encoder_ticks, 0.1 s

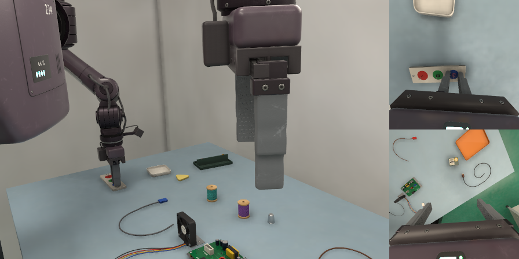R joints -21 135 27 110 -72 37 136, 439 -316 1161, 0 0 -100, 0 -100 0, 110. L joints 86 126 -136 125 -46 -24 103, 125 427 821, -1 0 -100, 40 -92 0, 18. Torso joints 792. Base. Camera 387 -634 1269, -1 96 -27, 100 0 -5
1804,3581,2361,3305,1230,2473,3595,110,3031,3476,502,3470,1523,1780,3215,18,792,0,0,2048

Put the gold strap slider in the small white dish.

1804,3581,2361,3305,1230,2473,3595,110,3031,3476,502,3470,1523,1780,3214,18,792,0,0,2048
